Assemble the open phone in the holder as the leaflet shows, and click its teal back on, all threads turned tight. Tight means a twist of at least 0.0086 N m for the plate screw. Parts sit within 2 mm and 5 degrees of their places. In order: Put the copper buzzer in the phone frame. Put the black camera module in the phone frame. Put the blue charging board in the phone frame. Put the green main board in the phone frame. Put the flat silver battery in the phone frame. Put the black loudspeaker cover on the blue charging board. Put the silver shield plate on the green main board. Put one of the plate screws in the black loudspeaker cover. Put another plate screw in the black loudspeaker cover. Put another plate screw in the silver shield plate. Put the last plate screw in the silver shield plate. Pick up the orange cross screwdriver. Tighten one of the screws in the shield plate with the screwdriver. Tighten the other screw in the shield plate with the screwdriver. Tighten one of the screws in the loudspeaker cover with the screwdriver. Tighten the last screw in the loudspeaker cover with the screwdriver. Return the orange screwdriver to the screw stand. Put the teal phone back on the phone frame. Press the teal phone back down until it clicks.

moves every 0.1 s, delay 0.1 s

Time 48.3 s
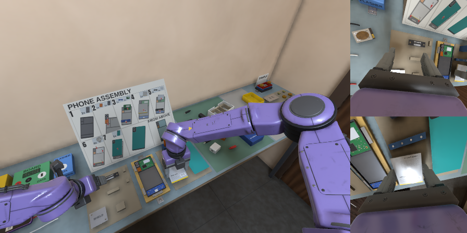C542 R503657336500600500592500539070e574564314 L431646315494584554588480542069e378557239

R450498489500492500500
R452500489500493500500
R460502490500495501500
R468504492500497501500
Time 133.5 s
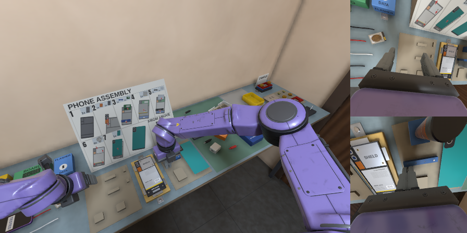C542 R495660344500600500587500549004e565569316 L426640311491587548589485544069e380549234

hold
hold
hold
hold
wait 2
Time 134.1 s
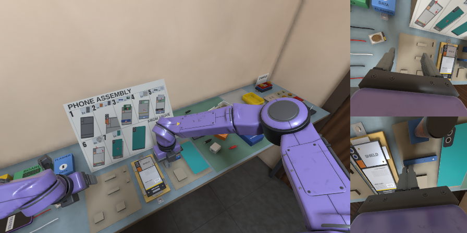C542 R495659344500600500587500549004e566568316 L426640312491587548589485544069e380549234

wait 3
R498494500
R495489500
R482487501
R468490502
R454495503
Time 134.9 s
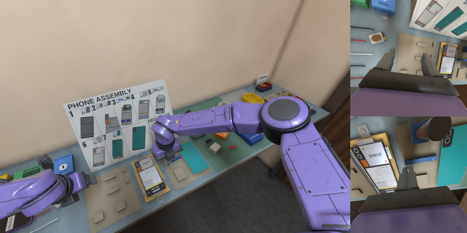C542 R492656344500600500587500549004e562567316 L425640312491587548589485544069e380549234

R447499503
R450501502
R457501502500500500500
R468502502
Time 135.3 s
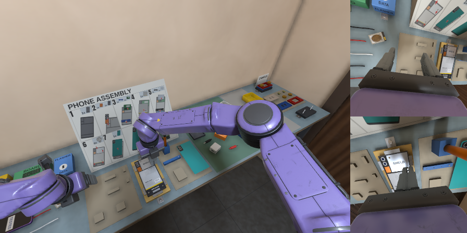C542 R478656345500600500587500549004e550570315 L426640311491587548589485544069e380549234

R476504501
R483506501
R489508501
R494507501
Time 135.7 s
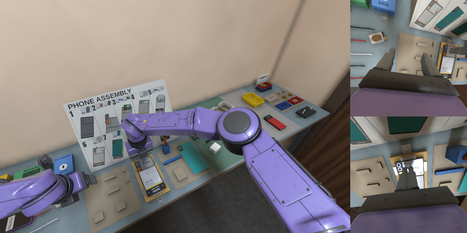C542 R468657345500600500587500549004e540574313 L426640312491587548589485544069e380549234

hold
hold
hold
hold
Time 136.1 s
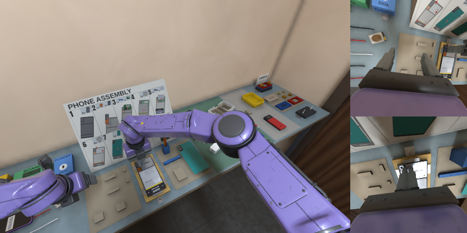C542 R466659345500600500587500549004e538575312 L426640312491587548589485544069e380549234

hold
hold
hold
hold
R501500500
R501501501
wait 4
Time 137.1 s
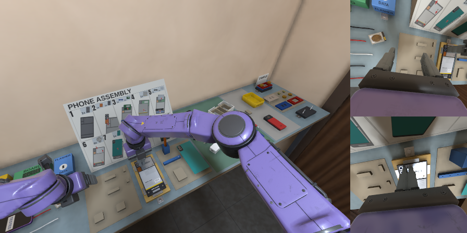C542 R467659346500600500587500549004e538575312 L426640312491587548589485544069e380549234

hold
hold
hold
R500501500
R500502500
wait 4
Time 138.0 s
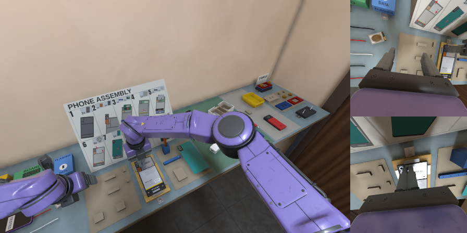C542 R467659346500600500587500549004e538576312 L426640312491587548589485544069e380549234

hold
R500500500500500500506
hold
hold
hold
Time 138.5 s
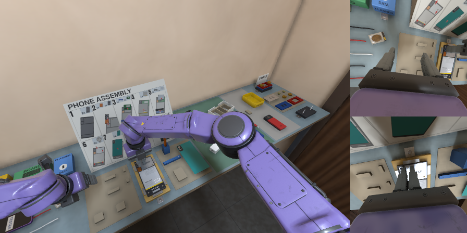C542 R467659346500600500587500549009e538576312 L426640312491587548589485544069e380549234

hold
R500498500
R501494500
R503490500
R510488502
R522490504
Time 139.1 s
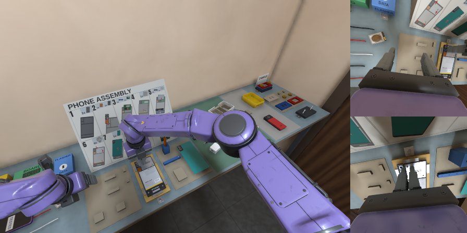C542 R467657346500600500587500549009e539575312 L426640311491587548589485544069e380549234

R536493507
R549497509500501500500
R557499510
R561500511500502500500
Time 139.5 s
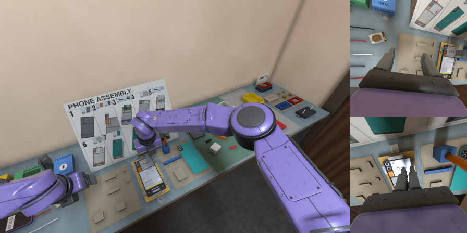C542 R479655348500600500587500548009e548571315 L426640311491587548589485544069e380549234

R559501510
R554501509
R546502507e535493497
R538503506e526494497
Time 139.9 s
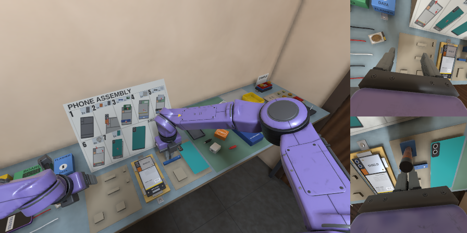C542 R498656352499600501588500547009e565568316 L425640312491587548589485544069e380549234

R528505505
R518508503
R510508502
hold
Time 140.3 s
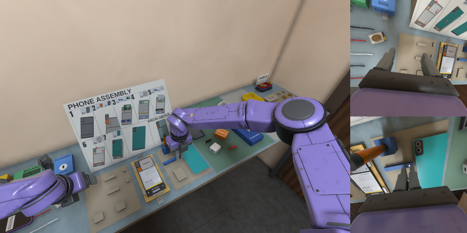C542 R507658353500600500588500547009e573567315 L425640312491587548589485544069e380549234

hold
R500501500
hold
hold
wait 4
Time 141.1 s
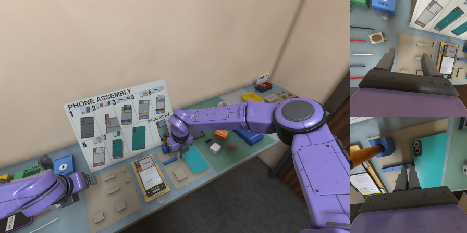C542 R508659354500600500588500547009e573568315 L426640312491587548589485544069e380549234

R500502499
R500505499
R500506499
R500506500
R500504500
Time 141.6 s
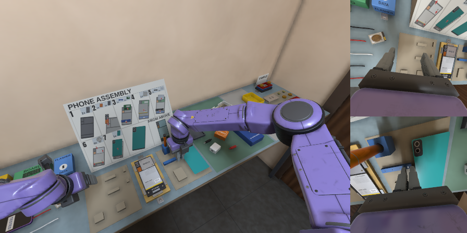C542 R507660353500600500588500547009e573568315 L425640312491587548589485544069e380549234

hold
hold
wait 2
R500500500500501500497
hold
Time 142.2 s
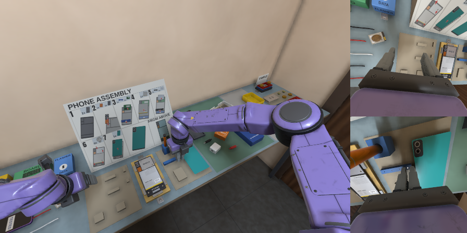C542 R507661353500600500588500547009e573569315 L426640312491587548589485544069e380549234

hold
R500500500500500500497
hold
hold
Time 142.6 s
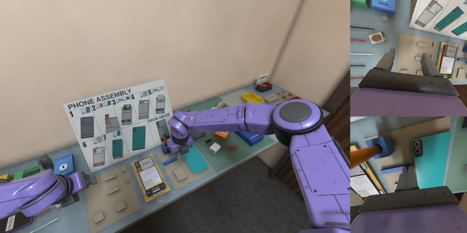C542 R507661353500600500588500547003e573569315 L425640312491587548589485544069e380549234

R500500500500500500509
hold
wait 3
R500498500
R500495500
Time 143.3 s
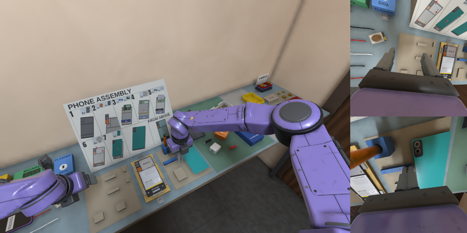C542 R507661353500600500588500547004e573569315 L425640312491587548589485544069e380549234

R499489499
R495486498
R483486493
R468490488
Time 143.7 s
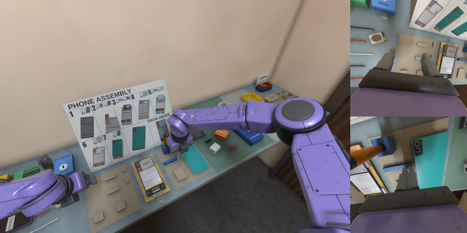C542 R507658353500600500588500547004e573568315 L425640312491587548589485544069e380549234

R455494483
R447498480
R450500481
R457501483
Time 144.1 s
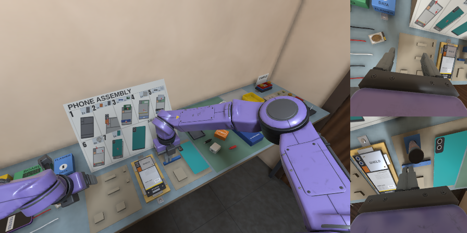C542 R493656348500600500588500547004e564567316 L426640311491587548589485544069e380549234

R468502487
R476503491
R484506494
R489508496
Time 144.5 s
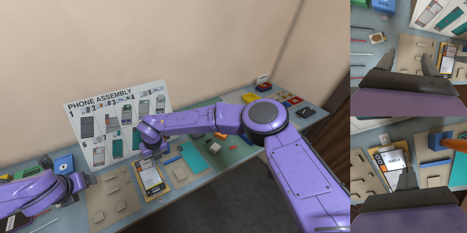C542 R481657343500600500588500547004e553569315 L426640312491587548589485544069e380549234

R494507498
hold
hold
hold
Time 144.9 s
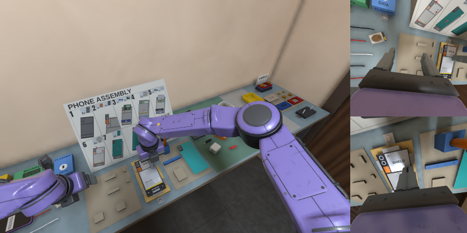C542 R479658343500600500588500547004e552570315 L425640312491587548589485544069e380549234

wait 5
R500500500500500499500
hold
hold
hold
hold
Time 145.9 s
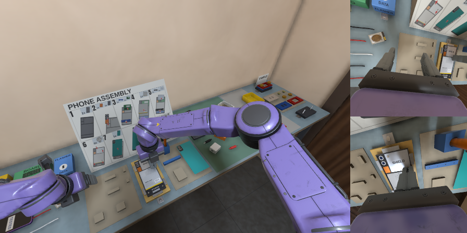C542 R480659343501600500588499547004e551570315 L426640311491587548589485544069e380549234

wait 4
R500502500
hold
R500502500
hold
hold
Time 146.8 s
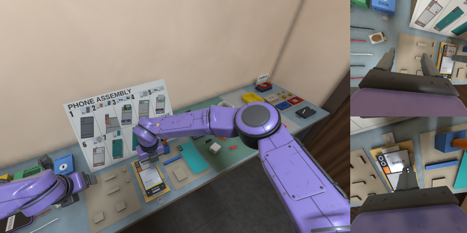C542 R479659343501600500588499547004e551571315 L426640312491587548589485544069e380549234

hold
hold
hold
R500501500
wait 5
R500500500
R500499500
R500498499
R501498499500500501500
hold
hold
